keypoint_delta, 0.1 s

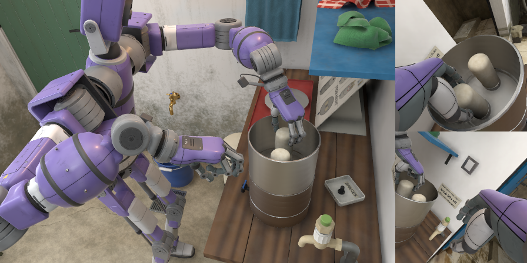R -12 529 456, 31 95 1, 95 -31 3, 42, tips 15 18 124, 23 75 126, 6 75 125, -10 40 66. L 173 645 681, 0 100 1, -53 -1 85, 51, tips 15 -16 124, 24 -81 126, 6 -81 125, -10 -40 63. Base. Camera 921, -8 66 75, 99 12 0

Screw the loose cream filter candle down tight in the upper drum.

R500500500505499499496502499t500500500m500499500r500500500 L500500500475501478528499518t500502500i500500500m500501500r500500501 B500500500
